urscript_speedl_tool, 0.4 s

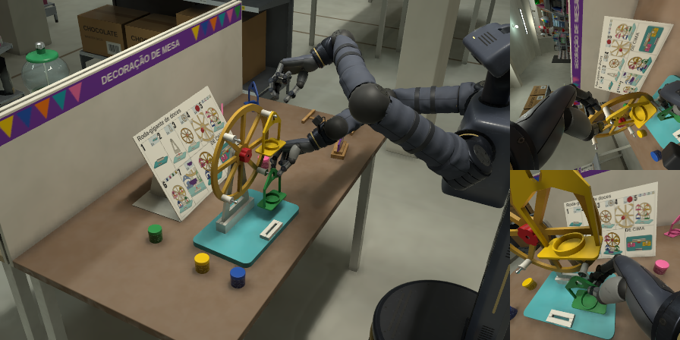R 74 901 1389, -44 67 -59, -80 -1 60, 0, tips 15 40 124, 25 54 126, 5 55 125, -10 43 56, -22 42 51. L 79 656 1407, -44 71 -56, 81 4 -58, 20, tips 15 -29 124, 23 -64 125, 6 -65 125, -10 -40 66, -21 -39 60. Base. Camera 1049, 0 54 84, 100 0 0

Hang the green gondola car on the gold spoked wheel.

speedl(in_tool([-0.008, 0.039, 0.012, 0.00, 0.01, 0.00]), a=5) # right
rq_move(255) # right
set_thumb([0.000, 0.000, 0.000]) # right
set_index([-0.001, -0.004, -0.003]) # right
set_middle([0.000, 0.000, 0.000]) # right
set_ring([0.000, 0.000, 0.000]) # right
set_little([0.000, 0.000, 0.000]) # right
speedl(in_tool([0.000, 0.000, 0.000, 0.00, 0.00, 0.00]), a=5) # left
rq_move(202) # left
set_thumb([0.000, 0.000, 0.000]) # left
set_index([0.000, 0.000, 0.000]) # left
set_middle([0.000, 0.000, 0.000]) # left
set_ring([0.000, 0.000, 0.000]) # left
set_little([0.000, 0.000, 0.000]) # left
set_base([0.000, 0.000, 0.000])
